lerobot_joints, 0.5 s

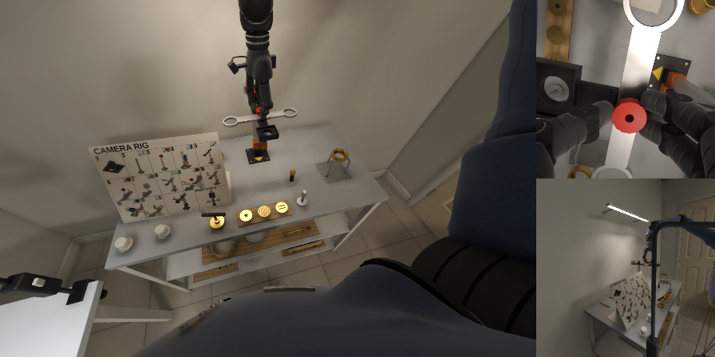R joints 130 30 -115 114 -74 30 160, 674 -118 333, -1 -1 -100, 98 17 -1, 24, tips 0 -22 176, 15 24 177, -15 24 178. Torso joints 631. Base. Camera 130 -23 660, 61 -13 -78, -22 -98 0
{"j1.pos": 130.2, "j2.pos": 30.3, "j3.pos": -114.8, "j4.pos": 113.8, "j5.pos": -74.0, "j6.pos": 30.0, "j7.pos": 160.1, "grip.pos": 15, "thumb_x.pos": 0.0, "thumb_y.pos": -22.4, "thumb_z.pos": 175.8, "index_x.pos": 15.2, "index_y.pos": 23.7, "index_z.pos": 177.4, "middle_x.pos": -15.2, "middle_y.pos": 23.7, "middle_z.pos": 178.0, "t1.pos": 631.2, "forward.pos": 0.0, "left.pos": 0.0, "turn_left.pos": 0.0}

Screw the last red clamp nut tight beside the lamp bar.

{"j1.pos": 133.1, "j2.pos": 29.0, "j3.pos": -119.3, "j4.pos": 113.8, "j5.pos": -70.2, "j6.pos": 31.5, "j7.pos": 107.0, "grip.pos": 18, "thumb_x.pos": 0.0, "thumb_y.pos": -25.2, "thumb_z.pos": 174.9, "index_x.pos": 15.2, "index_y.pos": 25.2, "index_z.pos": 177.3, "middle_x.pos": -15.2, "middle_y.pos": 25.4, "middle_z.pos": 177.8, "t1.pos": 631.6, "forward.pos": 0.0, "left.pos": 0.0, "turn_left.pos": 0.0}
